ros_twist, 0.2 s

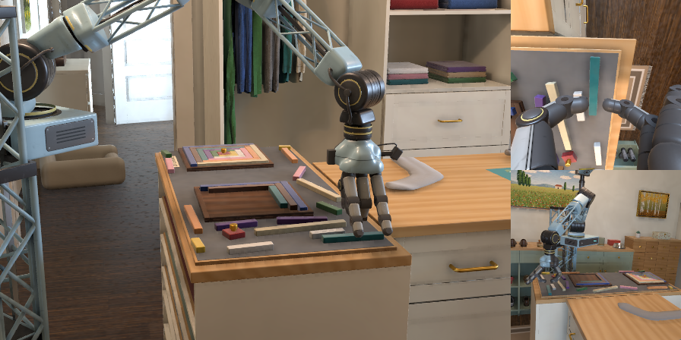R 385 -711 68, 0 0 -100, -66 -75 0, 21, tips 0 -23 158, 30 122 159, 0 21 160, -30 122 159. Base. Camera -916 -1480 575, 75 60 -26, 63 -78 0

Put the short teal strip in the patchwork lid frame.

twist: {linear: {x: 0.003, y: 0.007, z: -0.103}, angular: {x: 0.00, y: 0.00, z: 0.00}}
gripper: {position: 0.021}
thumb: {thumb_x: 0.000, thumb_y: 0.000, thumb_z: 0.000}
index: {index_x: 0.000, index_y: 0.000, index_z: 0.000}
middle: {middle_x: 0.000, middle_y: 0.000, middle_z: 0.000}
ring: {ring_x: 0.000, ring_y: 0.000, ring_z: 0.000}
cmd_vel: {linear: {x: 0.000, y: 0.000}, angular: {z: 0.00}}
